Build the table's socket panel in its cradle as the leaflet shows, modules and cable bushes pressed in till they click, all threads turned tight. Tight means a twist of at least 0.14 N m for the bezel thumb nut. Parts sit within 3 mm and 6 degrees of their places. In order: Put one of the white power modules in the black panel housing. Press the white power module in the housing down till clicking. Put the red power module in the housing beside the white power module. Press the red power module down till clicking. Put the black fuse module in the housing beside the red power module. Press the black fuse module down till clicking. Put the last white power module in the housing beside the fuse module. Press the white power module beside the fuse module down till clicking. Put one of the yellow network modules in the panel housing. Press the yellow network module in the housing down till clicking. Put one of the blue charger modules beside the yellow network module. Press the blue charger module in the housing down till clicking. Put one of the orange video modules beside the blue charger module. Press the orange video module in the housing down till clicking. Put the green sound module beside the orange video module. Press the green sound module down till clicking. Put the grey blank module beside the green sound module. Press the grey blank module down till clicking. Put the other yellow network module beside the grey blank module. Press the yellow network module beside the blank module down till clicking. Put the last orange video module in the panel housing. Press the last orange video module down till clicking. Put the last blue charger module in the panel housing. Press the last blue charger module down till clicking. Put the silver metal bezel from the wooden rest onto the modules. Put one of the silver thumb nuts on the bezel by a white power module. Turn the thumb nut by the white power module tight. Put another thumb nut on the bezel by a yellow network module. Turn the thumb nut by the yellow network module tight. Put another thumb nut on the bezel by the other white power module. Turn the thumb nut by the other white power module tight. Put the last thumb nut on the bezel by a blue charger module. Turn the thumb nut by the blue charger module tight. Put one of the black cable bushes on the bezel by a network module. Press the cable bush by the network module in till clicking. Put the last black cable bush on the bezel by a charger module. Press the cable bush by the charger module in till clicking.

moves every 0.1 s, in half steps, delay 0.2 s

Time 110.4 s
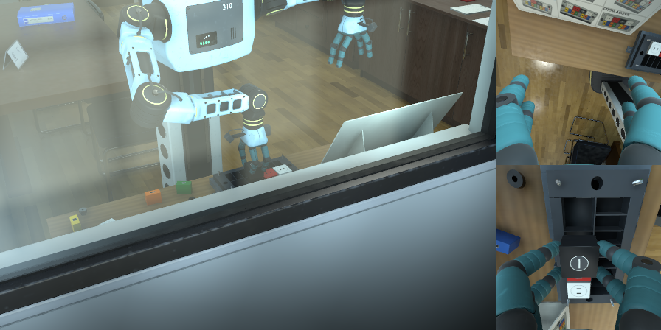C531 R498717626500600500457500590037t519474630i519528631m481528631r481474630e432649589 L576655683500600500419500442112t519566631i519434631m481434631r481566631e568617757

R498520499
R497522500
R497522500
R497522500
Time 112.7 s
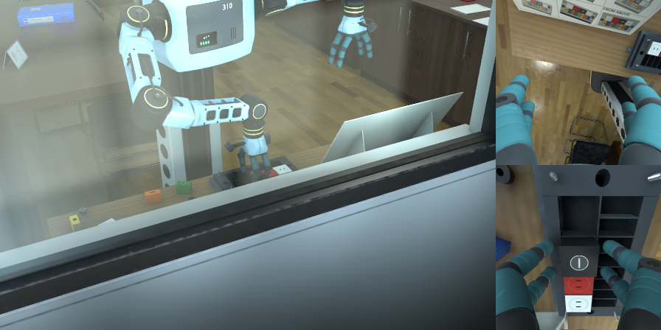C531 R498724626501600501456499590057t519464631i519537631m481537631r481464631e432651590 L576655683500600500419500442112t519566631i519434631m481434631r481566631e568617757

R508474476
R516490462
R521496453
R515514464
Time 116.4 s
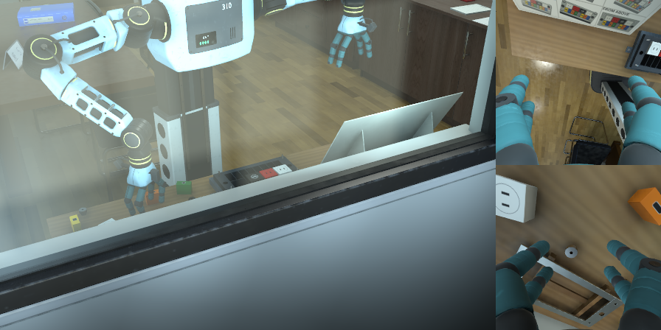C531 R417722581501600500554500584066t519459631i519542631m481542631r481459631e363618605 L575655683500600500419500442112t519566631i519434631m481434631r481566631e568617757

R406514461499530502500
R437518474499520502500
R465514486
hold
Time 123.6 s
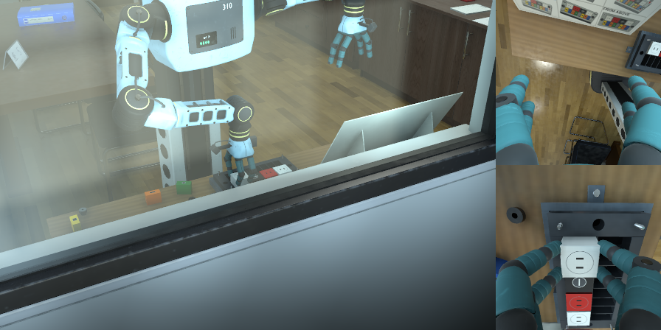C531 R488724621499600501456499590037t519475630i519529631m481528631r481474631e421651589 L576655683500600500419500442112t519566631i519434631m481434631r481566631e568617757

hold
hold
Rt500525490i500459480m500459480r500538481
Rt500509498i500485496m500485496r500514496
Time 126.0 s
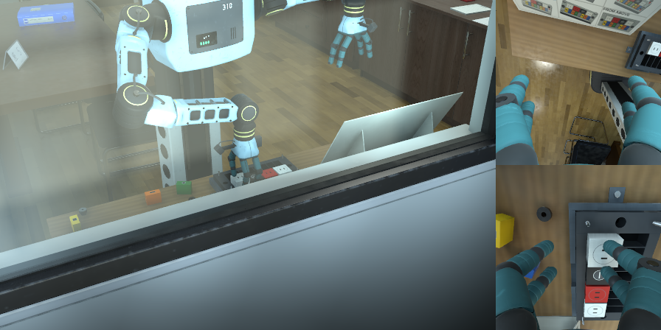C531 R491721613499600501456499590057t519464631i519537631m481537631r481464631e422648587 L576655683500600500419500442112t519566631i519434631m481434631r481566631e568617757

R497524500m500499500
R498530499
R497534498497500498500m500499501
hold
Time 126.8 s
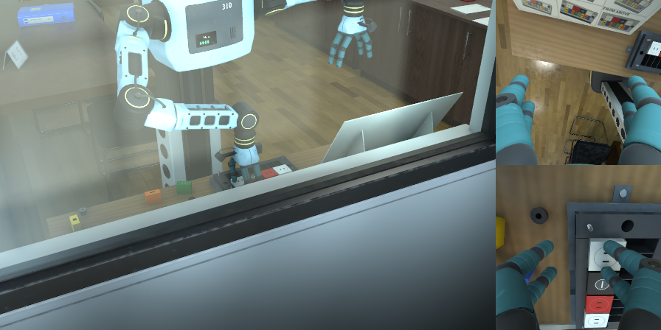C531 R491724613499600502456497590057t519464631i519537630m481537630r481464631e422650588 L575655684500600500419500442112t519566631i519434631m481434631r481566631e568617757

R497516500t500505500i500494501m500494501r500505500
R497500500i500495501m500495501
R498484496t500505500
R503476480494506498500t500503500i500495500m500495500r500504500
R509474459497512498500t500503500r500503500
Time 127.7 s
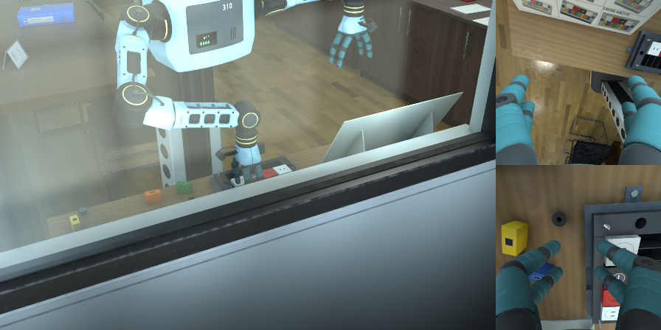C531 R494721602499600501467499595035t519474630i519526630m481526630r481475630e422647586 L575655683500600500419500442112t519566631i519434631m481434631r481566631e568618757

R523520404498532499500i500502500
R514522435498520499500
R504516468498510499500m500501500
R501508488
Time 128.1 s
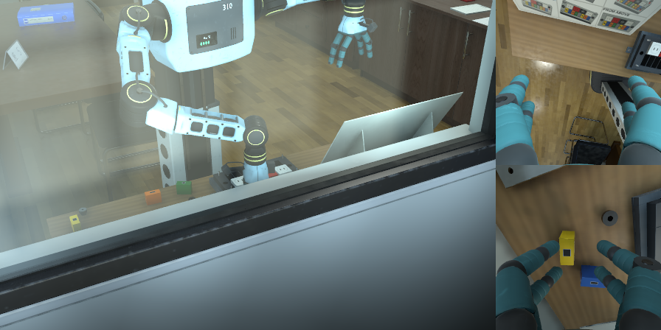C531 R499724583499600501488499599043t519470631i519530631m481529631r481471631e426647587 L576655683500600500419500442112t519566631i519434631m481434631r481566631e568618757

hold
hold
hold
R497512500t500505500i500495500m500495500r500504500
R497522500498500499500
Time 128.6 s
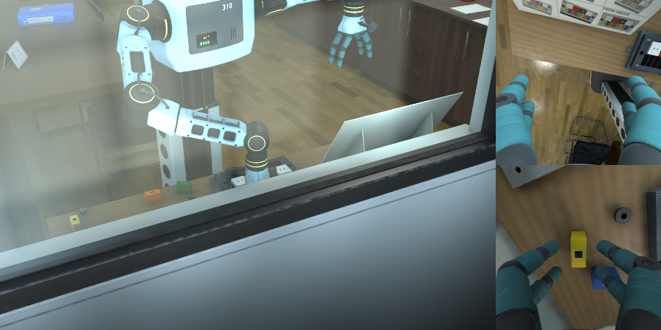C531 R500725582500600500489499599043t519470631i519530631m481529631r481471631e427647587 L576655683500600500419500442112t519566631i519434631m481434631r481566631e568618757

R497526500t500505500m500495500r500504500
R497522500t500506500i500495500m500495500r500504500
R497514500t500506500i500495500m500495500r500504500
Rt500506500m500495500r500504500
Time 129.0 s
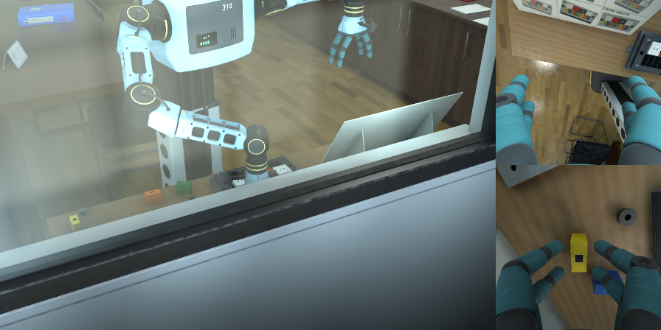C531 R500729582500600500489500599033t519476631i519525631m481525631r481474631e427648588 L576655683500600500419500442112t519566631i519434631m481434631r481566631e568618757

Rt500506500i500496500m500495500r500504500
Rt500506500i500496500m500495500r500504500
Rt500506500i500496500m500495500r500504500
Rt500501499i500498500m500495500r500504500
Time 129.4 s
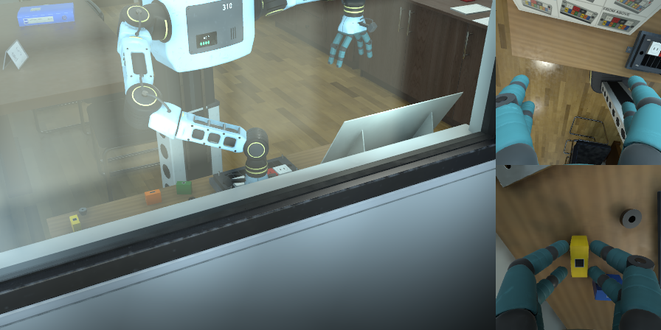C531 R500730582500600500489500599021t519483631i519520631m481519631r481479631e428649588 L576655683500600500419500442112t519566631i519434631m481434631r481566631e568618757

Rt500500499i500501500m500499500r500504500
R499496502t500503499i500498499m500499499r500500501
R498474503t500516494i500479492m500480491r500518493
R500450513500494500500t500527486i500462478m500462477r500535479
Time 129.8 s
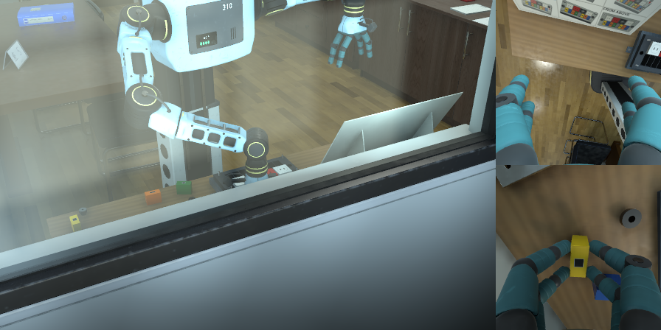C531 R500730582500600500489500599019t519485631i519520631m481517631r481482631e428649588 L576655683500600500419500442112t519566631i519434631m481434631r481566631e568618757

R509438544500464500500t500533478i500453465m500454464r500545465
R520442583500428500500r500543466
R528460617500400500500t499531479r500543467
R534476634502386501500t499531480
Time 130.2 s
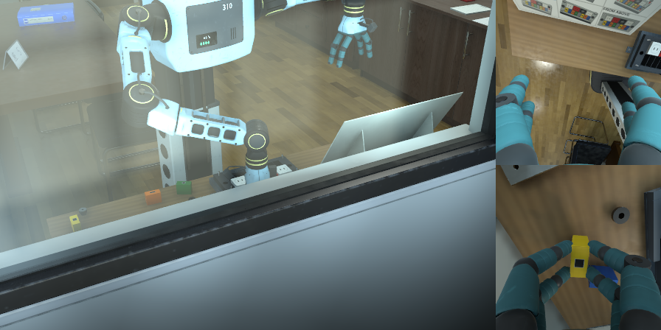C531 R501722586500600500478501597014t519488630i519518631m481515631r481485630e427646586 L576655683500600500419500442112t519566631i519434631m481434631r481566631e568618757

R535486642502382501500
R535488645502382501500
R535490645500382500500
R535490645500382500500e589492535
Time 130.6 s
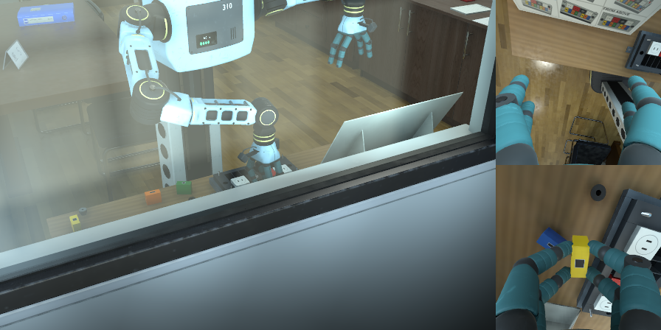C531 R507717610500600500421500561013t519488630i519518631m481515631r481485630e437645589 L576655683500600500419500442112t519566631i519434631m481434631r481566631e568618757

R533490644501384498500
R531490637503390500500
R525498612503412500500
R518506579500438500500
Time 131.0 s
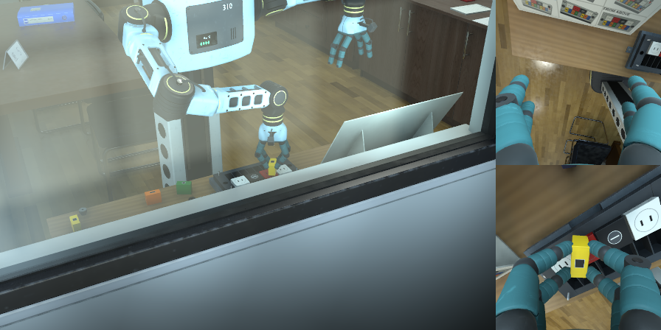C531 R514716635500600499400500493013t519488630i519518631m481515631r481485630e453644596 L576655683500600500419500442112t519566631i519434631m481434631r481566631e568618757

R507508543501466498500
R501504518
hold
hold
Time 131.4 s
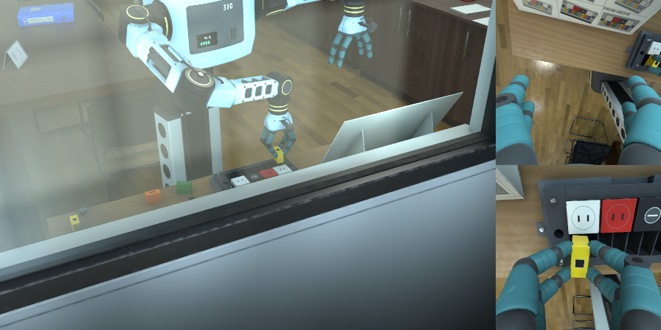C531 R517717649500600500410500457013t519488630i519518631m481515631r481485630e460644601 L576655683500600500419500442112t519566631i519434631m481434631r481566631e569618757

hold
R500504500499494502500
R502510501500488503500t500530481i500454465m500455464
R500514500500488503500
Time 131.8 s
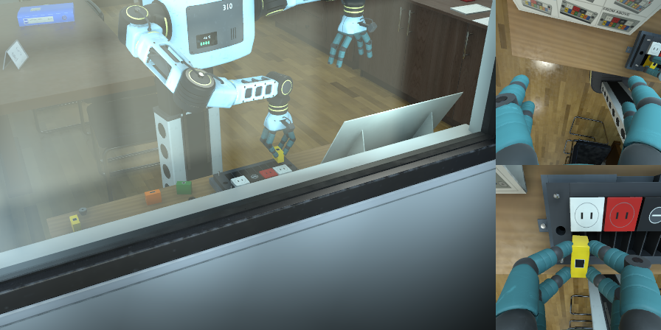C531 R517717649500600500410500456013t519488630i519518631m481515631r481485630e460644601 L576655683500600500419500442112t519566631i519434631m481434631r481566631e568618757

R498514499
R498514499
R497514500
R497514500
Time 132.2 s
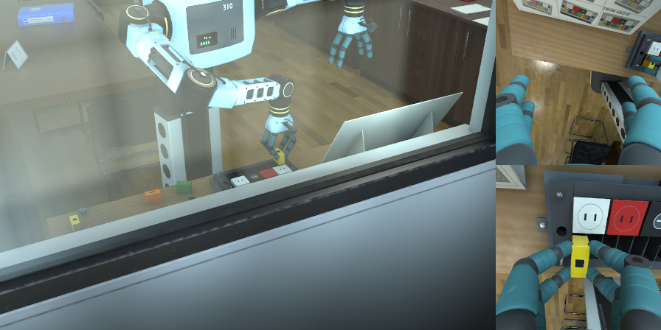C531 R518719649498600500412499452013t519488630i519518631m481515631r481485630e461645603 L576655683500600500419500442112t519566631i519434631m481434631r481566631e568618757

R496512502
R497508500
hold
hold
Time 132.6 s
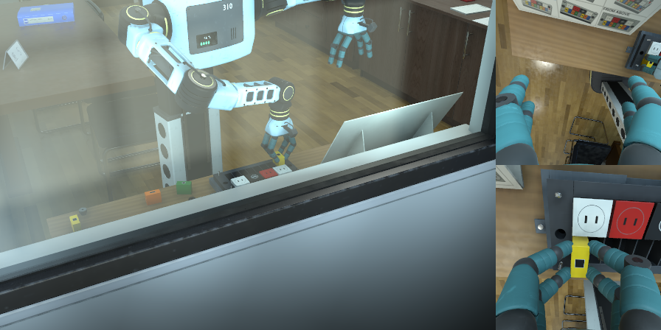C531 R518722649499600500412499452013t519488630i519518631m481515631r481485630e460646603 L576655683500600500419500442112t519566631i519434631m481434631r481566631e568618757

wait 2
Rt500516492i500472486m500473486r500525487
Rt500501500i500501500m500501500r500501500
Rt500498500i500502500m500502500r500498500
Rt500496500i500504500m500504500r500496500
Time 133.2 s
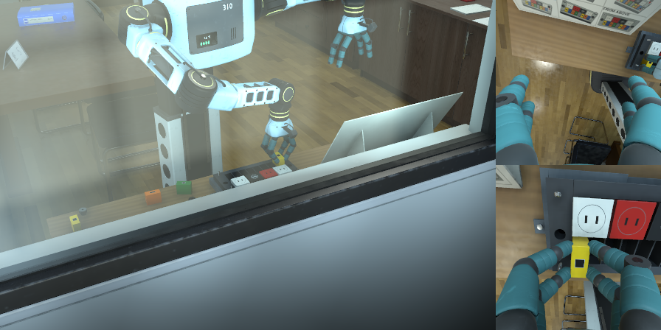C531 R518722649499600500412499452014t519487630i519518631m481515631r481484630e460646603 L576655683500600500419500442112t519566631i519434631m481434631r481566631e568618757

Rt500490500i500507500m500507500r500492500
Rt500489501i500507500m500508500r500491501
Rt500493501i500503500m500505500r500495501
Ri500499500
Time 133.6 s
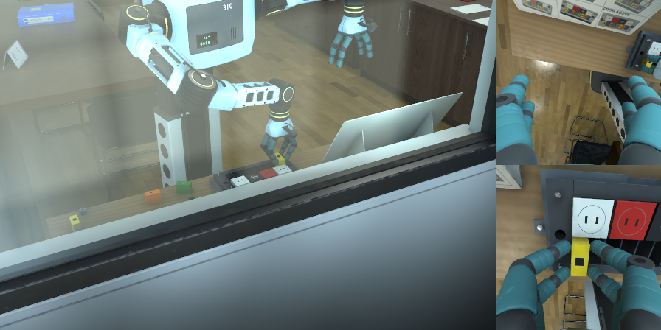C531 R518722649499600500412499452031t519478631i519525631m481523631r481477631e460646603 L576655683500600500419500442112t519566631i519434631m481434631r481566631e569618757

Ri500498500
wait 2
R497478500
R497460500
R490462497500500497500
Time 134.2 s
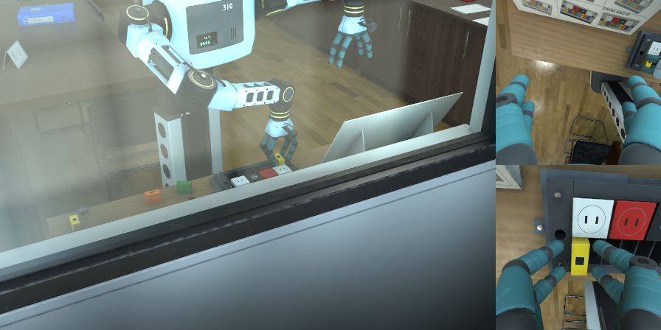C531 R518722649499600500412499452033t519475631i519525631m481525631r481475631e460646603 L576655683500600500419500442112t519566631i519434631m481434631r481566631e568618757

R480478493
R470490487
R464498485
R470518490
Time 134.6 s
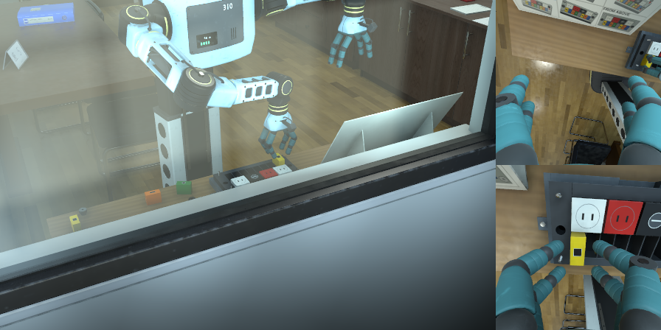C531 R516716648500600500412500452033t519475631i519525631m481525631r481475631e458644599 L576655683500600500419500442112t519566631i519434631m481434631r481566631e568618757

R484538495
R493540500
R497532500
R497526500
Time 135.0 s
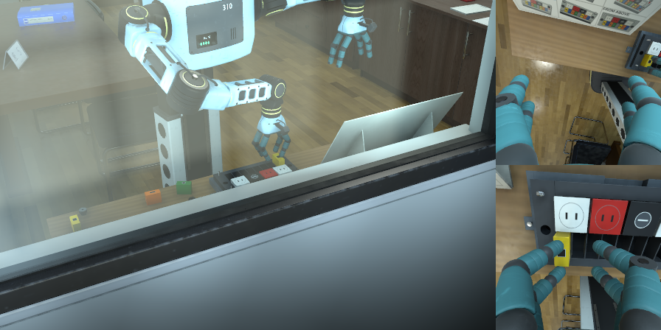C531 R512720646500600500412500452033t519476631i519525631m481525631r481475631e456645598 L575655683500600500419500442112t519566631i519434631m481434631r481566631e568618757

R496526499
R496530499
R496528499
R496522499t499498501
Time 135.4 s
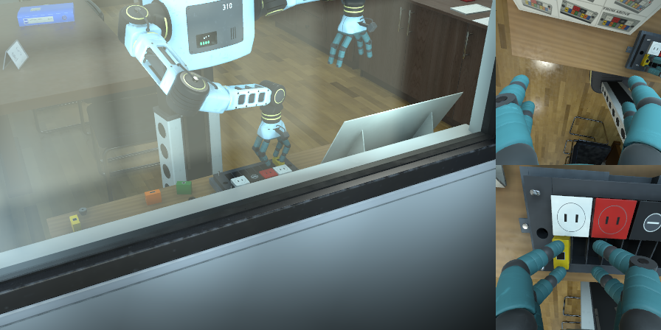C531 R512724646501600500412501452032t519476631i519525631m481525631r481476631e456647599 L575655683500600500419500442112t519566631i519434631m481434631r481566631e569618757

Rr500498501
Rr500497501
Rt499496502r500497502
Rr500496502
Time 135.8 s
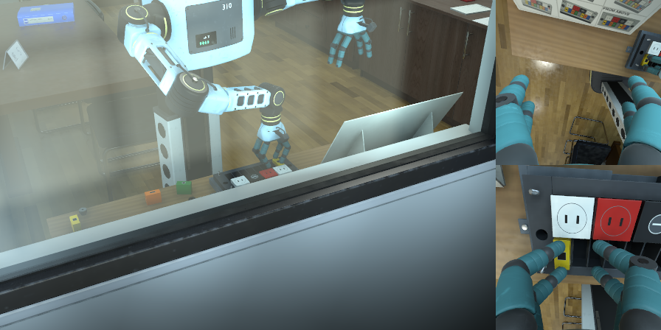C531 R512724647502600501412502452031t519477630i519525631m481525631r481477630e455647599 L575655683500600500419500442112t519566631i519434631m481434631r481566631e569617757

R494518498t499490502i500505500m500505500r500491502
R494502498t499489502r500489502
R496486495t499488502r500488502
R500476477499504504500t499489501r500489502
R500474450499512502500t500494500r500496500
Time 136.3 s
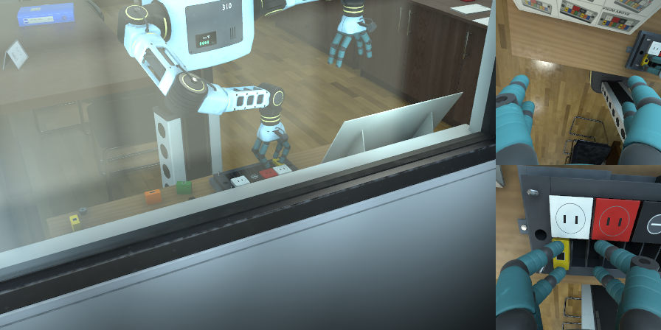C531 R512724646502600501412502452039t518473631i519528631m481528631r481473631e455647599 L575655683500600500419500442112t519566631i519434631m481434631r481566631e569618757

R497482412499524502500t501502499r500502499
R498492378499534502500t501505499r500505499
R499502353499542502500t501505499
R500506342500544500500t500503500
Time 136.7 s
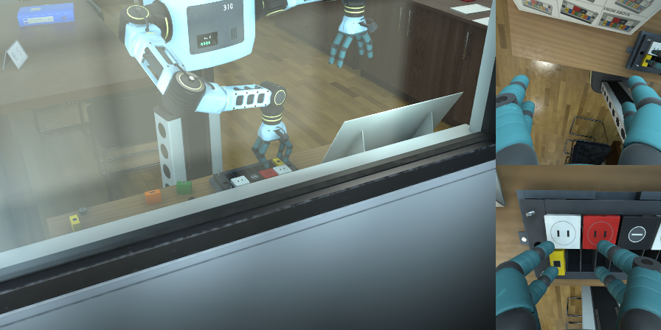C531 R512720636500600500408500460047t518466631i519529631m481529631r481467631e450643593 L576655683500600500419500442112t519566631i519434631m481434631r481566631e569618757

R501510344500544500500
R501512357498540499500
R498518388498532499500
R498520420498520499500
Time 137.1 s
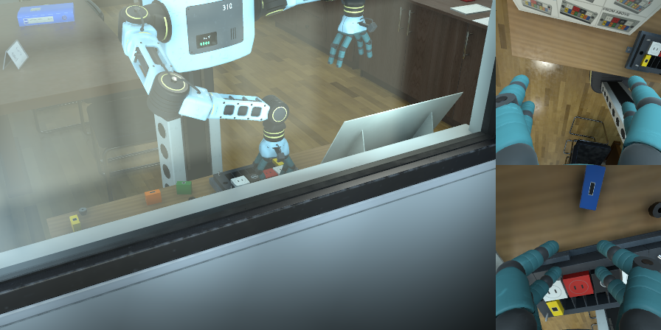C531 R513722605500600501401500489043t519470631i519529631m481529631r481470631e442642589 L576655683500600500419500442112t519566631i519434631m481434631r481566631e568618757

R497516458498510499500
hold
hold
hold
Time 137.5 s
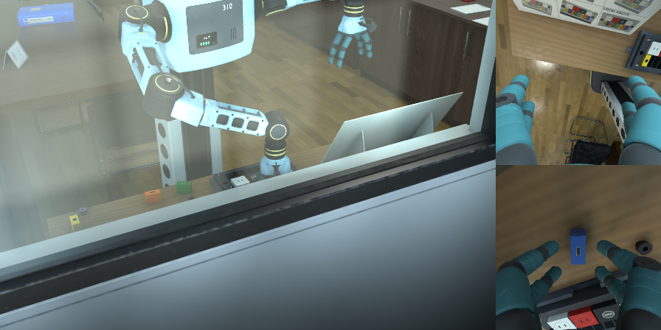C531 R513725595500600501400500498043t519470631i519529631m481529631r481470631e441642589 L576655683500600500419500442112t519566631i519434631m481434631r481566631e568618757

hold
hold
R497512500t500505500i500495500m500495500r500505500
R498522503500498500500
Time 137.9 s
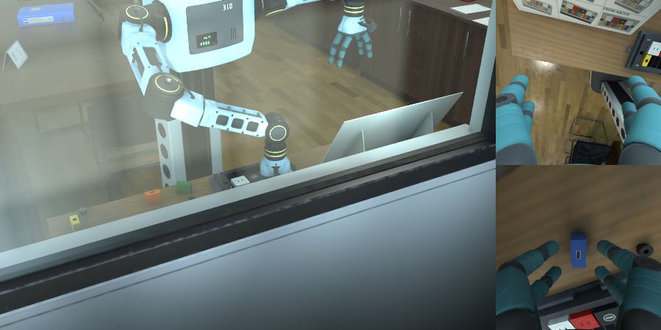C531 R513725595500600500400500498043t519470631i519529631m481529631r481470631e441642589 L576655683500600500419500442112t519566631i519434631m481434631r481566631e568618757

R498526503t500505500i500495500m500495500r500505500
R498522503t500505500i500495500m500495500r500505500
R497514500t500505500i500495500m500495500r500505500
Rt500505500i500495500m500495500r500505500
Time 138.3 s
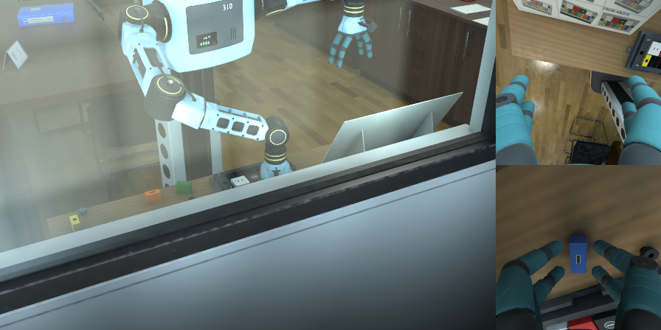C531 R513729595500600500400500497032t519476631i519524631m481524631r481475631e442644590 L576655683500600500419500442112t519566631i519434631m481434631r481566631e568618757

R497502500t500505500i500495500m500495500r500505500
Rt500505500i500495500m500495500r500505500
Rt500505500i500495500m500495500r500505500
Rt500505500i500495500m500495500r500505500
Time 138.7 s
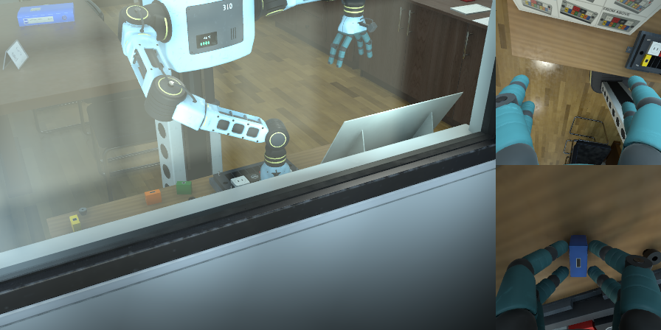C531 R513730595500600500400500497019t519483631i519518631m481518631r481482631e442645590 L576655683500600500419500442112t519566631i519434631m481434631r481566631e568618757

Rt500501500i500498500m500499500r500501500
R497496500t500513494i500479491m500480491r500520491
R498478503t500525486i500463477m500463477r500537477
R497454510t500533478i500454463m500454463r500545464
R496438538500492500500t500531480r500544466
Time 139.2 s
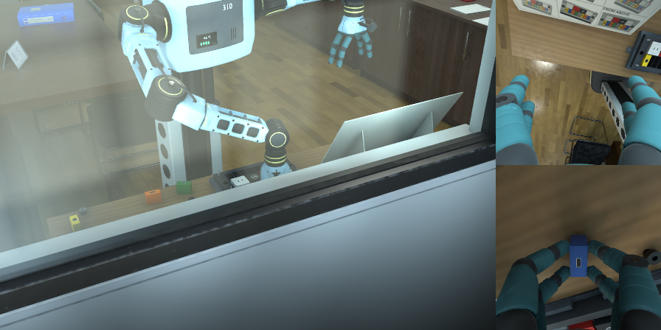C531 R513730595500600500400500497015t519485631i519516631m481516631r481484631e442644590 L576655683500600500419500442112t519566631i519434631m481434631r481566631e568618757

R497436570500484500500m500455464
R495450605500474500500t500530481
R497466629500468500500
R496480643500466503500
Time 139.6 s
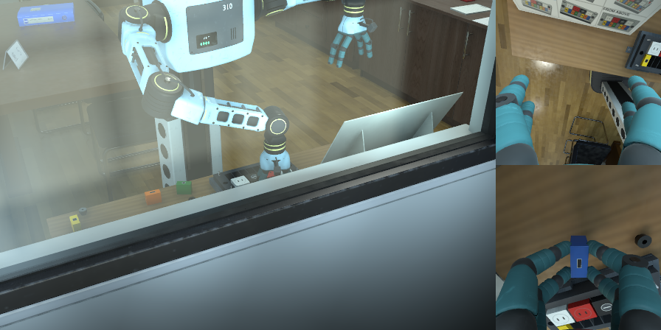C531 R513720603501600500400501492013t519486630i519516631m481515631r481485630e441640588 L576655683500600500419500442112t519566631i519434631m481434631r481566631e568618757

R497486649502464501500
R495492645502466501500
R494496634502468501500
R494502604500476500500
